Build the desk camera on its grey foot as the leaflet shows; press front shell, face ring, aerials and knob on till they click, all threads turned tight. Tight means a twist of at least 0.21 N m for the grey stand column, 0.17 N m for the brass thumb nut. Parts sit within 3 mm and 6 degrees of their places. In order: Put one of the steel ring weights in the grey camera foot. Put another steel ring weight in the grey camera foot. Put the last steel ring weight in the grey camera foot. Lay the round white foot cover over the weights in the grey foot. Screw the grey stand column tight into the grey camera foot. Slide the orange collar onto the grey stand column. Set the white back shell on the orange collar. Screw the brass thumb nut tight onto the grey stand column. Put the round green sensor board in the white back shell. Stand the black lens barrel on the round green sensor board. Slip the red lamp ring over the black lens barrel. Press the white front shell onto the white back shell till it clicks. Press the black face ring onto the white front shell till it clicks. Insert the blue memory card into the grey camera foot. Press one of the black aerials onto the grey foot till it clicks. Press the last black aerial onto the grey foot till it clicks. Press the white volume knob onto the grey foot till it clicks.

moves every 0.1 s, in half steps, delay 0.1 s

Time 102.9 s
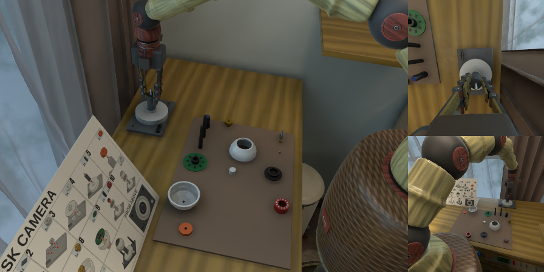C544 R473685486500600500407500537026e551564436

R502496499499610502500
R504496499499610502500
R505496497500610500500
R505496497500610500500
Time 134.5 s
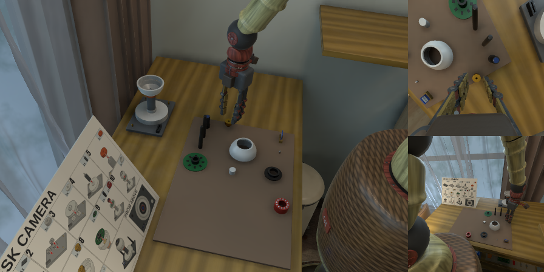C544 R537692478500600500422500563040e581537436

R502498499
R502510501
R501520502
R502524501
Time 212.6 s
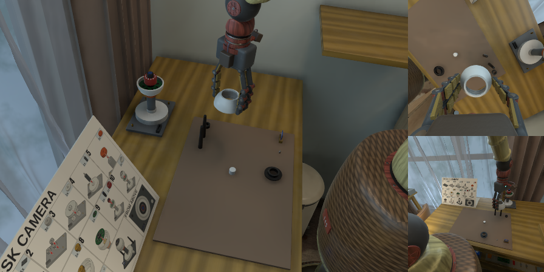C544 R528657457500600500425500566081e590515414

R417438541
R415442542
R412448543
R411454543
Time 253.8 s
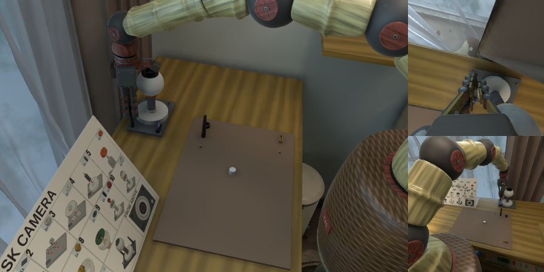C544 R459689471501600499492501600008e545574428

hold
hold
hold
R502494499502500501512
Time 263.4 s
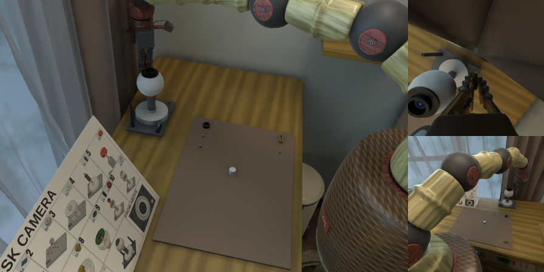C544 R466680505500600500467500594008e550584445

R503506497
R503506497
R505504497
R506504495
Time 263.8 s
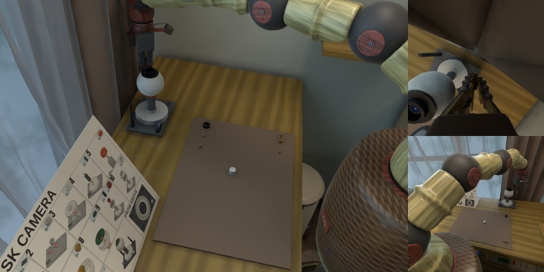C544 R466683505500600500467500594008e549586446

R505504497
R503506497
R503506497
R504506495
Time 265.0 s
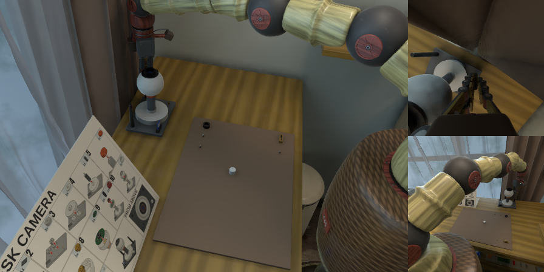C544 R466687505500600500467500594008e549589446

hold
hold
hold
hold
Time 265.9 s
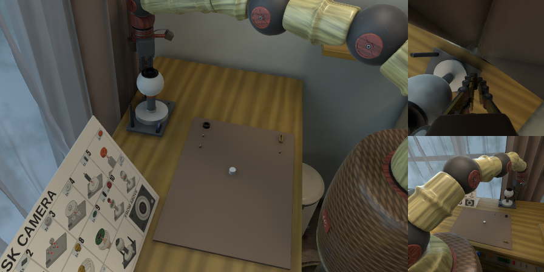C544 R466687505500600500467500594008e549589446

hold
R504502495
R504496495
R504494495
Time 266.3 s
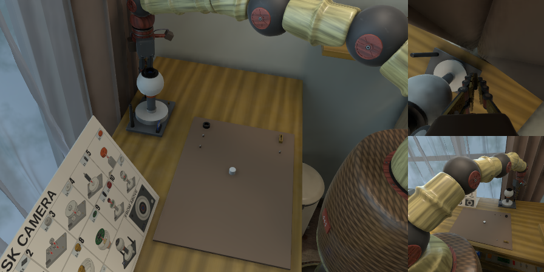C544 R466687505500600500467500594008e549589446

R504496493
R506502493
R509508492
R508510494
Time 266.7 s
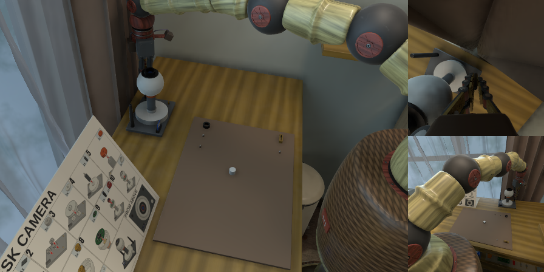C544 R466688505499600501467499594008e549588445

hold
hold
R506496493
hold
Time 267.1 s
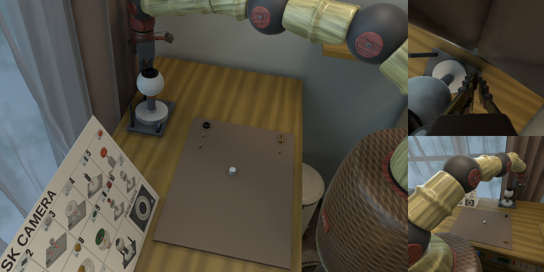C544 R466689505500600501467499594008e549588445

hold
R506498493
R506502493
R506506493
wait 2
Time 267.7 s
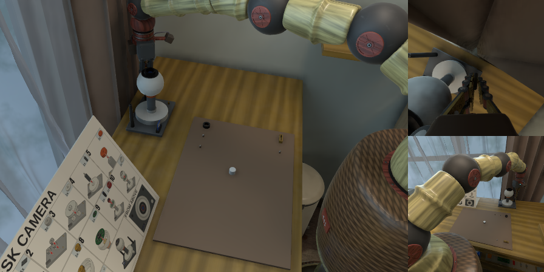C544 R466689505500600501467499594008e549588445

R508512494
R509520492
R509526492
R511530491
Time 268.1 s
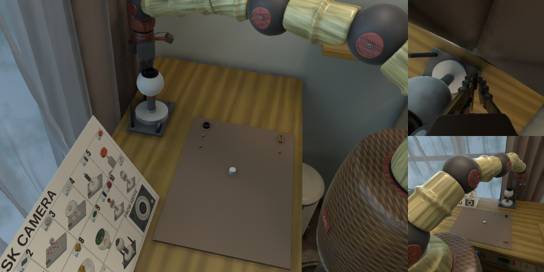C544 R466689505499600501467499594008e549589446

R511532491
R511528491
R506510493
R506494495
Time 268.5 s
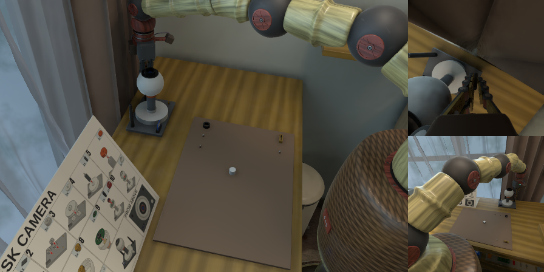C544 R466689505499600501467499594008e549590446

R504490495
hold
R506488493
hold
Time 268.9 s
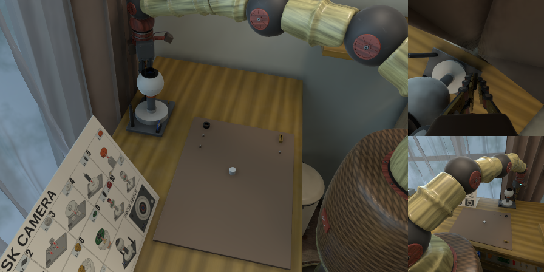C544 R466689505500600500467500594008e549589446

hold
R506494493500500500512
R506498493
hold
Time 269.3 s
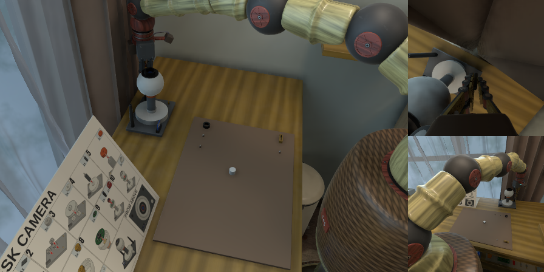C544 R466689505500600500467500594008e549588446

hold
hold
hold
hold
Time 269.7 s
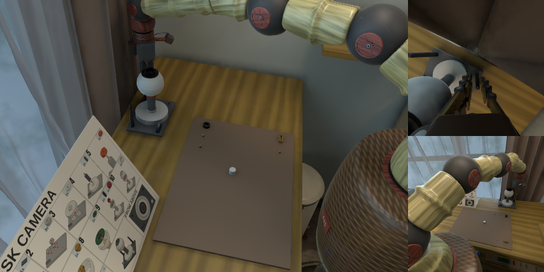C544 R466689505500600500467500594020e549589446

hold
hold
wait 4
R505494497
hold
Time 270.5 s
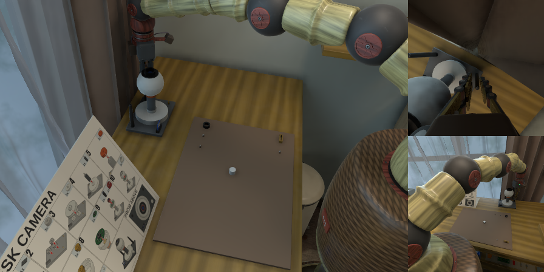C544 R466689505500600500467500594020e549589446

hold
hold
R503478497
R503456497
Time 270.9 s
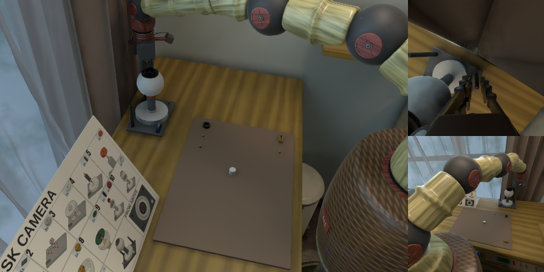C544 R466687505500600500467500594020e549588446

R503428497
R506412495500500500513
R505394497
R506390495
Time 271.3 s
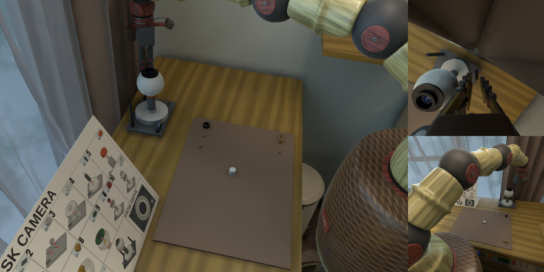C544 R466671505500600500467500594020e551577444

R509396492
R515406484
R533424466498498501500
R550440448497498503500
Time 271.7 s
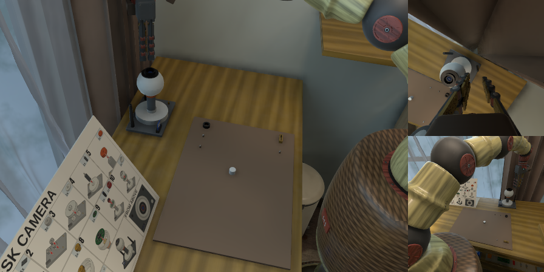C544 R471651500499600499466500594033e555561441

R565458433499500504500
R572472423499500504500
R578488418
R577498420498500501500
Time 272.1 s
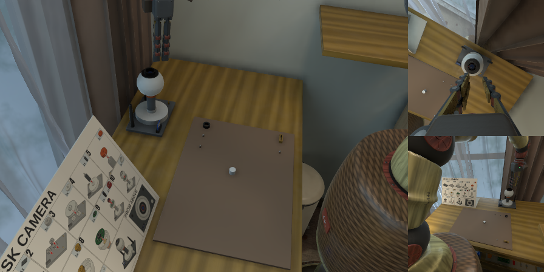C544 R484647487496600500466499594033e568539431

R577506422497500503500
R577512422497500503500
R577516420497500503500
R575520420
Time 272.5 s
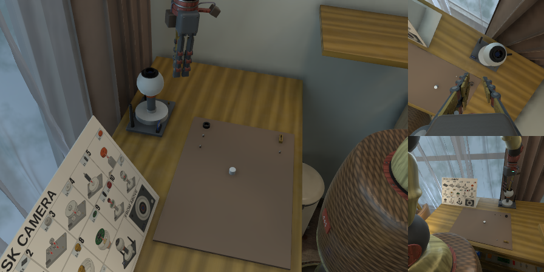C544 R499650470492600498466499594033e580526421

R575524422498500501500
R572528423497500503500
R572534425
R572538425498498501500
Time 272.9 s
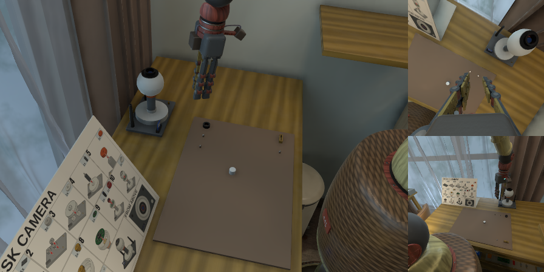C544 R514656454490599498466499594033e590520412

R569544426497498503500
R568548430497500503500
R565554433497500503500
R562560437497500503500
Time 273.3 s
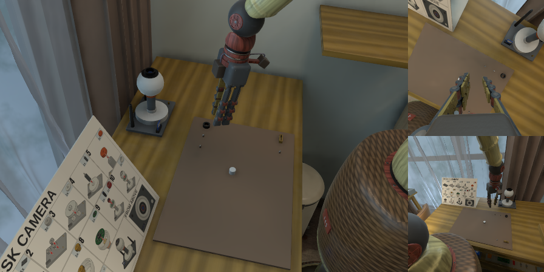C544 R530669438487599496466499594033e595519407

R557572441497500503500
R548580449497498503500
R535582464497498503500
R523576478499500504500
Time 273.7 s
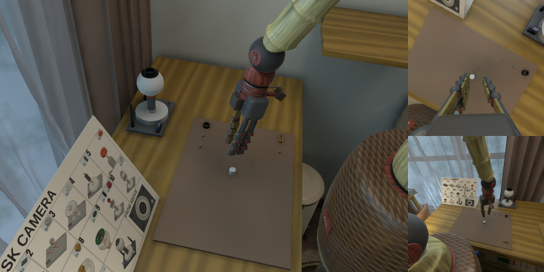C544 R538684429485599494465500594033e594525407

R512560489
R506540495
R502520501
hold
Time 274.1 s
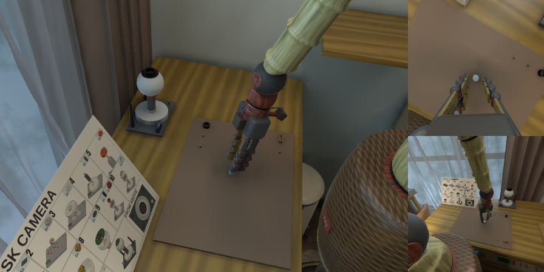C544 R539694428484599494466500594033e591532409

hold
hold
hold
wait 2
R500498500
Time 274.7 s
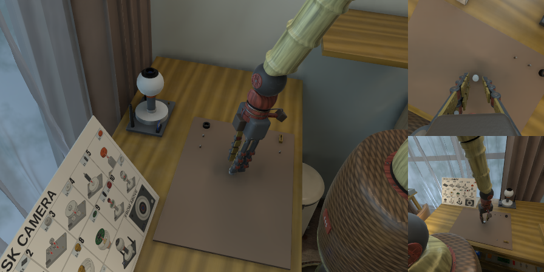C544 R539694428484598494466500594033e591532409

hold
R500498500
hold
hold
R502510499
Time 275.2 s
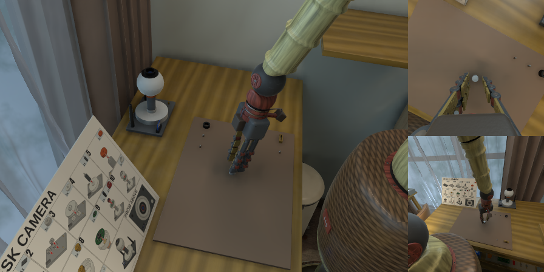C544 R539694428484598494466500594033e591532409

R501522496
R501528496
R501522498
R502510499
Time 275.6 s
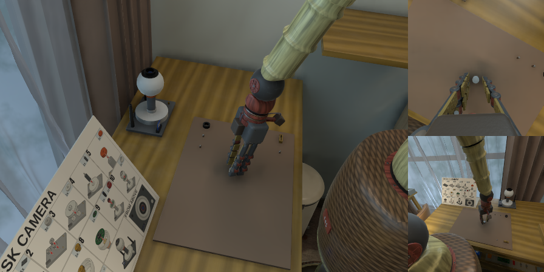C544 R539699428484599494466500594033e588536410

hold
hold
R502496499500500500475
hold
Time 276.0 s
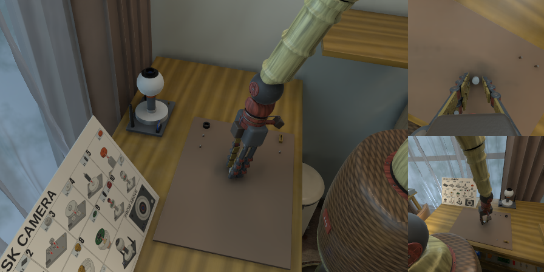C544 R539700428484598494466500594033e588537410

R502498501
hold
hold
hold
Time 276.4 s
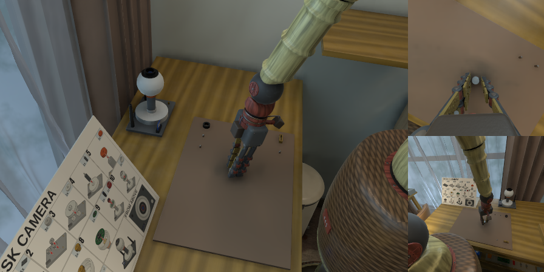C544 R539700428484599494466500594018e588537410

hold
hold
hold
hold
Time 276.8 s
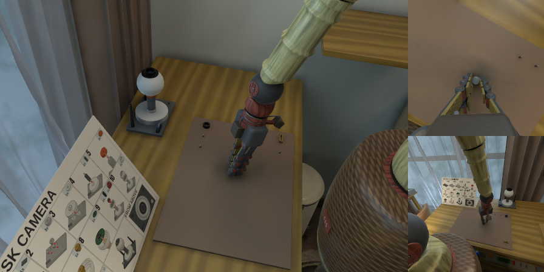C544 R539700428484599494466500594017e588537410

R502478499
R499460502
R489446518500494500500
R475444536500490500500
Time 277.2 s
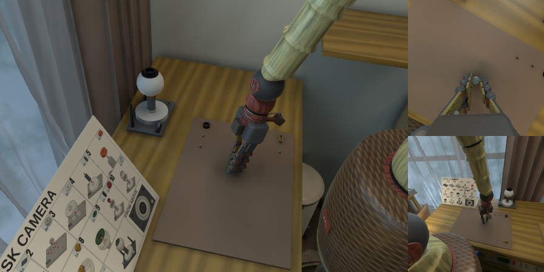C544 R538695428484598494465500594017e591532409

R457450561500486500500
R445460576500484500500
R440470585500484500500
R439476587500484500500
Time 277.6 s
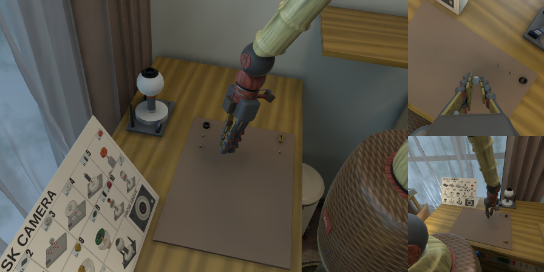C544 R529686442484598492455500590017e588531416

R440480585502484501500
R440482585502484501500
R440488585502484501500
R439492587501484502500
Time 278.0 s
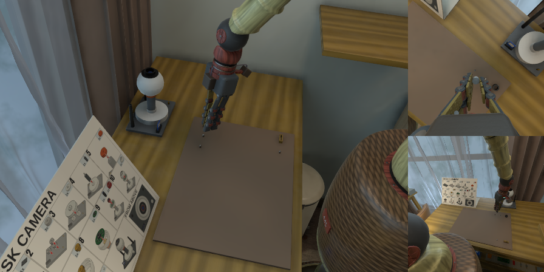C544 R514682462486599490444501583017e581538426

R438494584501484502500
R438496584501484502500
R440500585502484501500
R440504585502484501500
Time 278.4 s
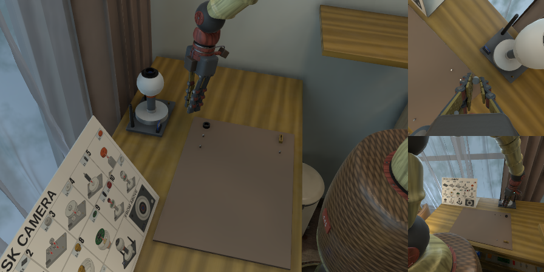C544 R501683481488598487434501575017e573549436

R440510585501484502500
R443516581503484503500
R454526566503486503500
R463532548503490503500
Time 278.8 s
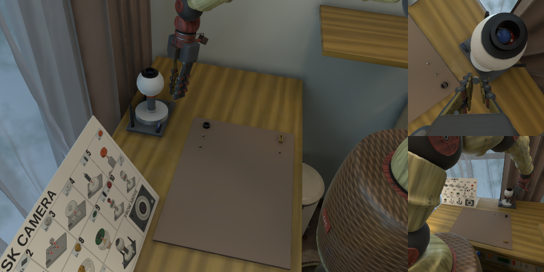C544 R489687498489598486426501567017e565565447

R481534524501494502500
R494528507
R502516499
hold
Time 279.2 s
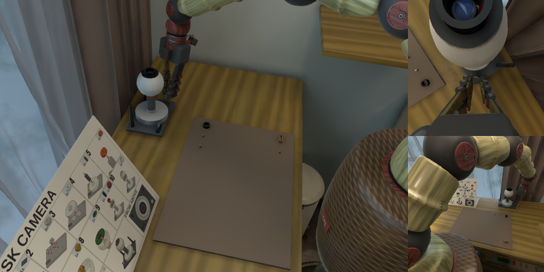C544 R486694502489598486424500565017e563573449

hold
hold
hold
hold
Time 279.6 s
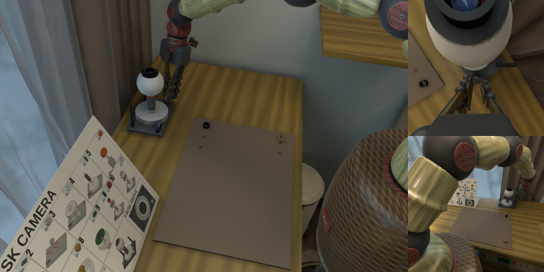C544 R486694502489598486424500565017e563573449

R503494497
R504494495
hold
hold
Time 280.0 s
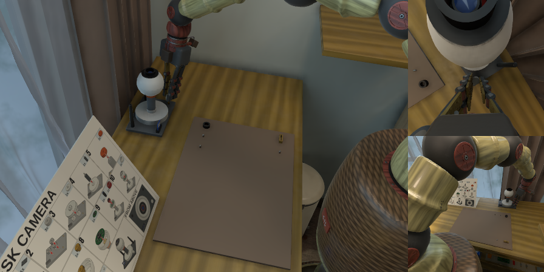C544 R486694501489598486424500565017e563573449

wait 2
R503500497
R506502495
R505506497
R502506499
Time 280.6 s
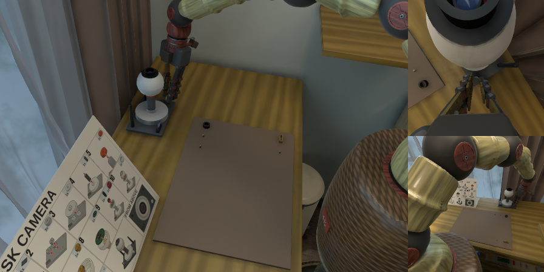C544 R487695501489598486424500565017e563573449

R501506498
R501506498
R503506497
R503506497
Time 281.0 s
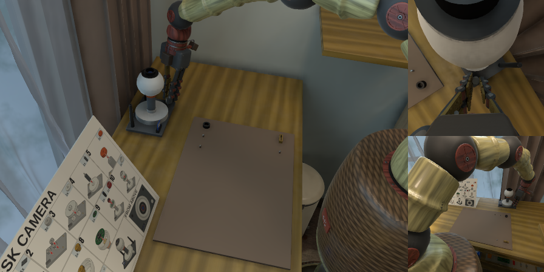C544 R486697501489598486424500565017e562575450

R503506497
R502506499
R502506499
R503504497
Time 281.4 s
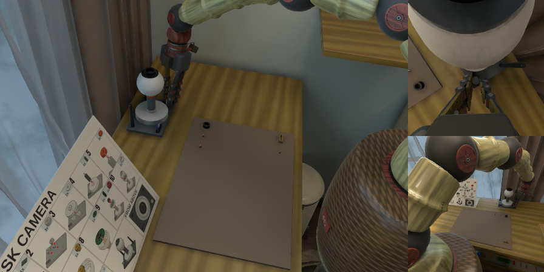C544 R486699501489598486424500565017e562576450

R503504497
hold
hold
R503510497
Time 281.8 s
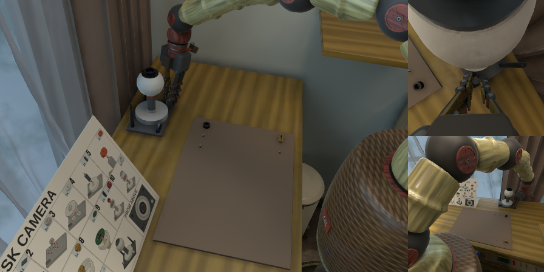C544 R486699501488598486424500565017e562576450

R506514495
R506520495
R506524493
R508524494
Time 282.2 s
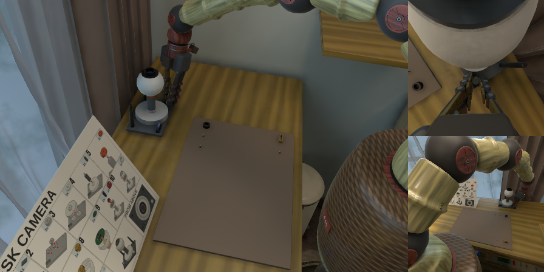C544 R486699501488598487424499565017e562577450

R506522493
R505506497
R502492499
R501488498
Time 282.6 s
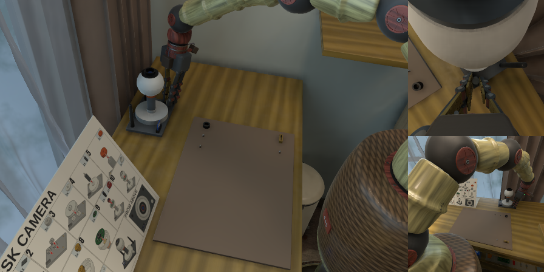C544 R486699501489598486424500565017e562577450

hold
hold
hold
hold
R502492499500500500511
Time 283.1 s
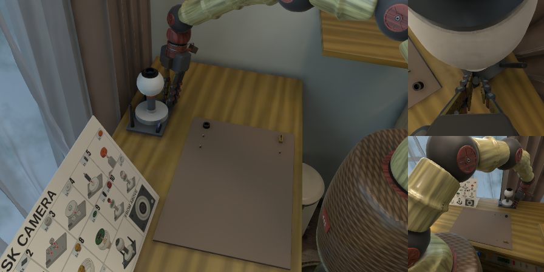C544 R486699501489598487424500565017e562576450

R502494499
R502496499
Re489498509
Re487496509
hold
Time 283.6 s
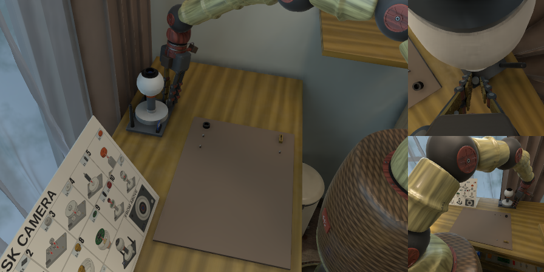C544 R486699501489598487424500565027e561575450

hold
hold
hold
R503478497
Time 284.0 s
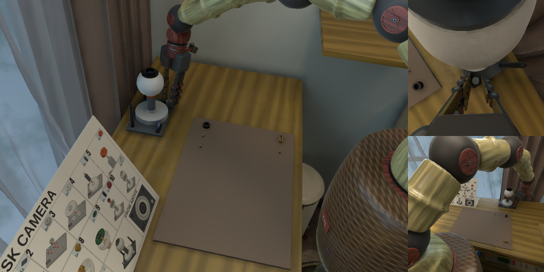C544 R486699501489598487424500565028e561574451

R503456497500500500522
R504430501
R508414502
R514400510
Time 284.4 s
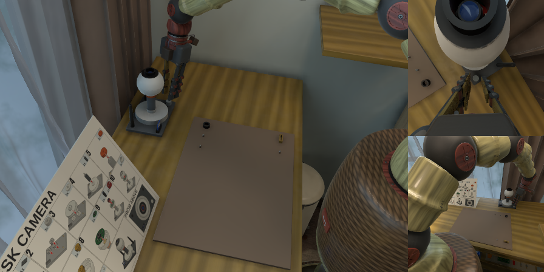C544 R487687502489598487424500565029e563566449

R518394518
R526396526
R531402530
R534416535
